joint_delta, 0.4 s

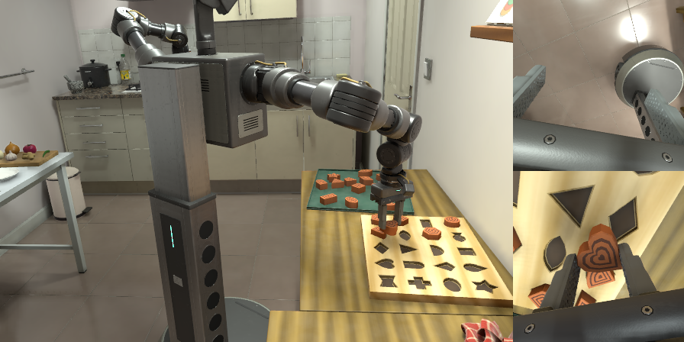R joints 88 119 -111 120 -69 -10 24, 129 -612 868, 0 0 -100, -90 43 0, 43. L joints -12 123 7 118 -68 25 129, 371 517 1097, 0 0 -100, 0 -100 0, 110. Torso joints 758. Base. Camera -939 -1059 1433, 71 62 -34, 65 -76 -5

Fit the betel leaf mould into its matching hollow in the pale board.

R485609480439538521228490 L497500501500502498501500 T502 B500500500
